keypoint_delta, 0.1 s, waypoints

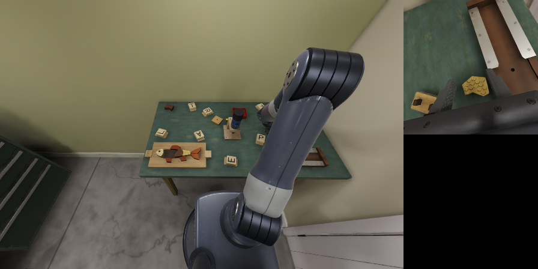R 412 614 418, 60 80 -1, -3 1 -100, 57. Base. Camera 673, 0 81 58, 100 0 0

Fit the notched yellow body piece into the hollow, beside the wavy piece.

R503508498500501501500501501 B500500500
